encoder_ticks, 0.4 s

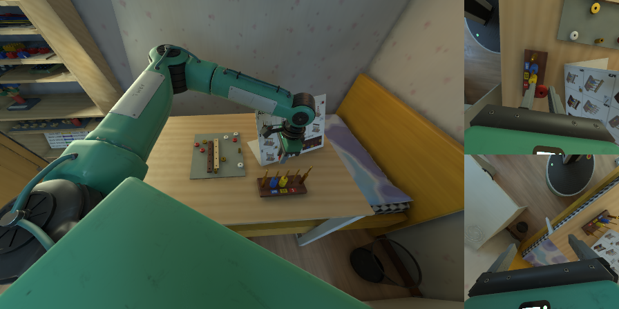R joints 7 113 20 120 -56 101 -144, 375 -419 463, 0 0 -100, 0 100 0, 110. L joints 97 23 -102 104 94 -80 19, 527 31 196, 0 1 -100, 88 48 0, 27. Torso joints 672. Base. Head 27 51. Camera 122 32 657, 56 29 -78, 45 -89 0
2129,3331,2279,3413,1411,3192,408,110,3150,2306,887,3234,3117,1140,2268,27,672,0,0,2048,2354,2627

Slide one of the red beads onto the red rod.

2129,3331,2278,3416,1410,3190,410,110,3132,2191,891,3129,3117,1142,2314,0,673,0,0,2048,2352,2627
